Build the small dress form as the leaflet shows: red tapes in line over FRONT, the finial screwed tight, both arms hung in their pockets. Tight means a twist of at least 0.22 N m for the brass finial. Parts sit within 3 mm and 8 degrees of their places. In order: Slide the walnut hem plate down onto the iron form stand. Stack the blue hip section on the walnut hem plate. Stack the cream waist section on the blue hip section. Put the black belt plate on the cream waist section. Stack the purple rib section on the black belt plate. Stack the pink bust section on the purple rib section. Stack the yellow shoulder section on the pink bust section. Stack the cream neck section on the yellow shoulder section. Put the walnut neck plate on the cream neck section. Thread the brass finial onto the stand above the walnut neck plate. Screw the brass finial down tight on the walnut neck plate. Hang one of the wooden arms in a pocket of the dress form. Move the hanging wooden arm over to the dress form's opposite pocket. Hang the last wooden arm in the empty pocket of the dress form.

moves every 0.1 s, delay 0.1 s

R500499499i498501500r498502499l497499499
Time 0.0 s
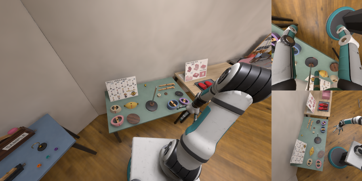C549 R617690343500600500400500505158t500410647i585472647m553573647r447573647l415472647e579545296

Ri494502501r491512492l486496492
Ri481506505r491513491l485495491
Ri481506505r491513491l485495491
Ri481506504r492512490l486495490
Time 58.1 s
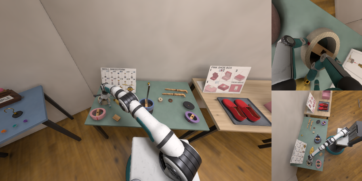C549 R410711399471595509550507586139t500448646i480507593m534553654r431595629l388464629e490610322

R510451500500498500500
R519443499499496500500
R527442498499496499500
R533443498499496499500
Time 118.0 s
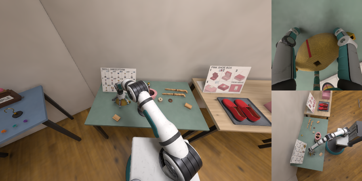C549 R459717397500600500515500599139t500419649i578475649m545561650r456561650l424476649e503592328

Rt500507500i481505503m491488502r509488502l519505503
Rt500507500i481504503m492489502r508489502
Rt500507500m493490502r508489502
Rt500509499m493490502r508488501
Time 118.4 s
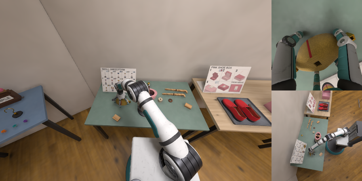C549 R459716398500600501515499599116t500429650i576476650m538552652r462552653l425476649e503592328

Rt500509498i482505503m491489501r508490501
hold
hold
R501490498
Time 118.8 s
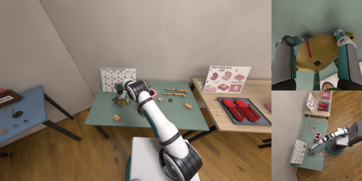C549 R459716398500600501515499599108t500439648i576475650m537551653r463551653l425476649e503592328

R501479498
R502464500
R505452501499499501500
R508442501499497500500
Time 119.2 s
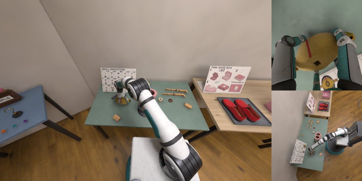C549 R460706397500600501515499599107t500440648i576474649m537550654r463550654l425475649e504586326

R512438500499496500500
R514437500500495500500
R516438499500494500500
R518438498500494500500
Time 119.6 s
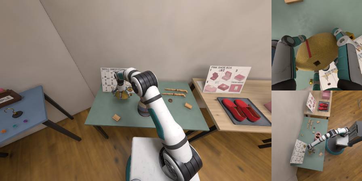C549 R465681398499600500509500600107t500440648i576474649m537550654r463550654l425475649e509571321

R519438497499495500500
R519439496499495499500
R521440495500495499500
R522440494500495500500
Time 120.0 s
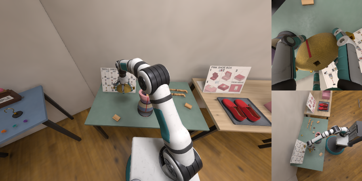C549 R472655397500600500501500600107t500440648i576474649m537550654r463550654l425475649e517557313

R524440493500496500500
R526442491500497500500
R528444489501497499500
R531446486501497499500
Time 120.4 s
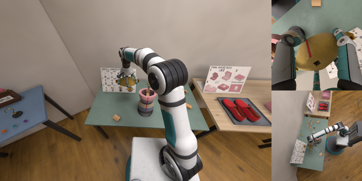C549 R483631394499600501495499600107t500440648i576474649m537550654r463550654l425475649e524546304

R535449484
R540454481
R545461478500502499500
R549472473500504499500
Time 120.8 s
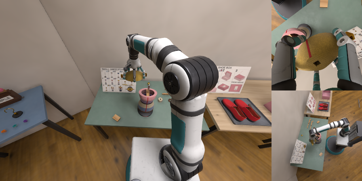C549 R498611387500600502493498600107t500440648i576474649m537550654r463550654l425475649e533537292

R551484471499505499500
R549498473499507500500
R542508477499507501500
R530511483499506501500
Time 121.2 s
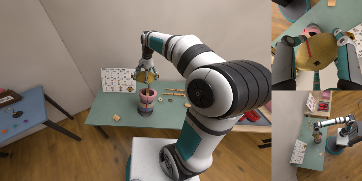C549 R518606376500600501502499600107t500440648i576474649m537550654r463550654l425475649e541531278

R519509489499504500500
R510506494
R505502497
hold
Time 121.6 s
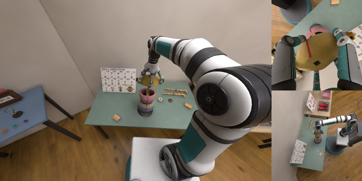C549 R525610372499600500506500600107t500440648i576474649m537550654r463550654l425475649e544530273

hold
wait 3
R501505499501500500500
R501511499502500500500
R501514499
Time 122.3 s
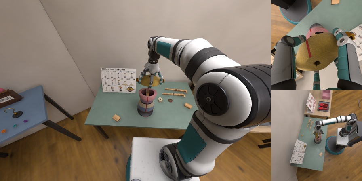C549 R525611372500600501506499600107t500440648i576474649m537550654r463550654l425475649e544530273

R501512499
R501512498
R501511498
R501511499
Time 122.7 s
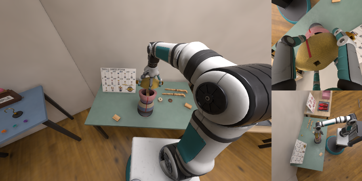C549 R525617372500600502506498600107t500440648i576474649m537550654r463550654l425475649e544530274

R501512499
R502514498
R502517499
R501524499
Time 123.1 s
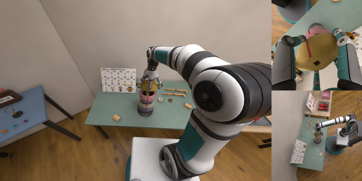C549 R525623372500600502506498600107t500440648i576474649m537550654r463550654l425475649e543530275

R501529499
R501529499501500500500
R501525499
R501518498
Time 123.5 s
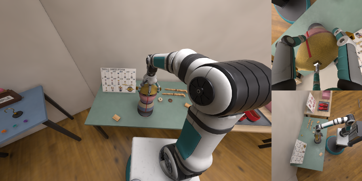C549 R525635372500600502506498600107t500440648i576474649m537549654r463549654l425474649e543531279

R501513498
R501506499
hold
hold
